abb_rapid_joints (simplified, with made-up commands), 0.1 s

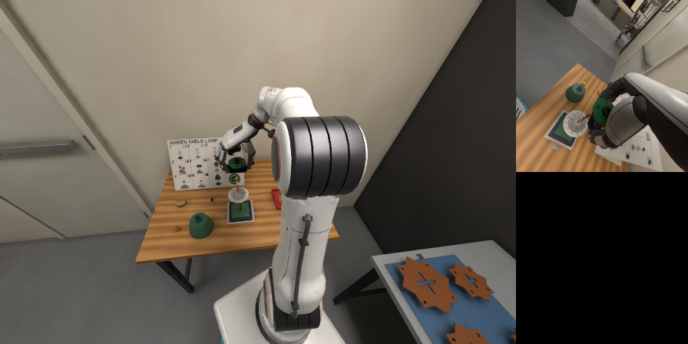R joints 26 7 100 10 93 -131, 533 -79 320, 1 0 -100, 38 93 0, 72, tips 22 20 177, 34 113 178, 9 113 178, -15 61 79, -31 60 72. Torso joints 485. Camera 13 116 797, 64 -36 -68, -49 -87 0
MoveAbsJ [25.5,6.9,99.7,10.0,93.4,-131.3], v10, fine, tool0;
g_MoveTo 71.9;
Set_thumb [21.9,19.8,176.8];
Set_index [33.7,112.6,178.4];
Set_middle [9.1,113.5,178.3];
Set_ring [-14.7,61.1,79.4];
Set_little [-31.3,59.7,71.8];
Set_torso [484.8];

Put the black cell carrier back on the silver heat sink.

MoveAbsJ [24.5,5.7,103.0,11.8,91.0,-130.8], v150, fine, tool0;
g_MoveTo 56.7;
Set_thumb [21.4,30.9,175.8];
Set_index [33.0,108.3,178.2];
Set_middle [9.1,106.3,177.0];
Set_ring [-15.1,61.5,79.1];
Set_little [-30.5,59.2,72.5];
